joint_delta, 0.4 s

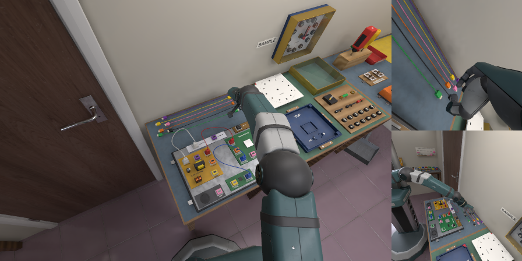R joints -75 67 51 19 -34, 275 758 53, 37 7 -92, -20 98 0, 10, tips 17 29 107, 17 65 108, 6 44 74. Torso joints 640. Base. Head 77 58. Camera -44 241 742, 11 51 -85, 98 -22 0

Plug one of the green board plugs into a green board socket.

R506513479505499501t500499499i499500500m500500500 B500500500 E499500
